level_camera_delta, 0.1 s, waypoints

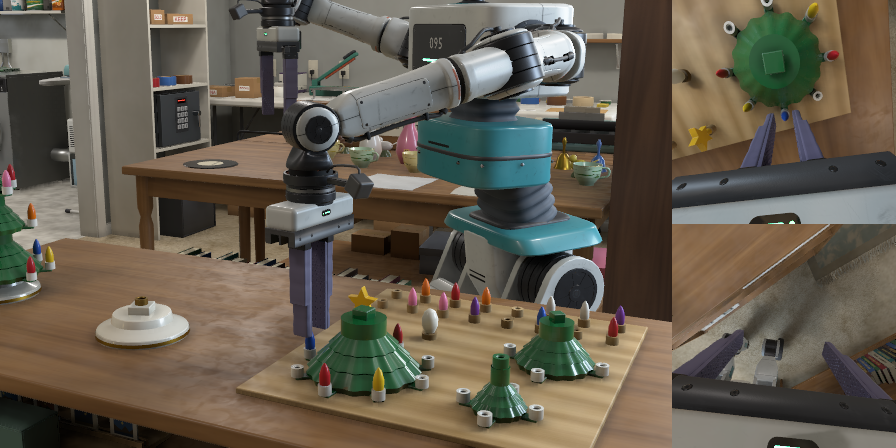R -115 171 1728, 0 100 0, -38 0 93, 128. L -32 384 1077, 0 100 0, -57 0 -82, 28. Base. Camera 1203, 0 23 97, 100 0 0

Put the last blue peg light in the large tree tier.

R500500500 L513484504500500500500 B500500500
